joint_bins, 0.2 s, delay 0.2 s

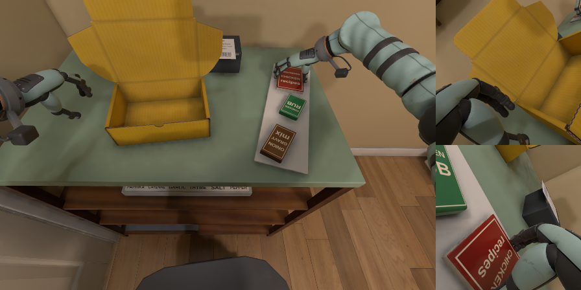R joints 75 59 -52 55 129 -72 -53, 685 -324 19, 25 -7 -97, 35 94 3, 81, tips 12 -11 103, 17 84 105, 4 84 105. L joints 38 40 8 133 82 -113 54, 508 230 125, 32 -12 -94, -88 33 -34, 36, tips 12 -15 104, 18 -64 105, 3 -63 105. Torso joints 174. Base. Camera 184 -10 417, 54 -9 -83, -12 -99 3

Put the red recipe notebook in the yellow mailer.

134 131 129 129 130 120 135 211 128 128 128 128 128 128 128 128 128 128 128 128 128 128 128 128 115 128 128 128 128 128 128 128 128 128 128 128 128 128
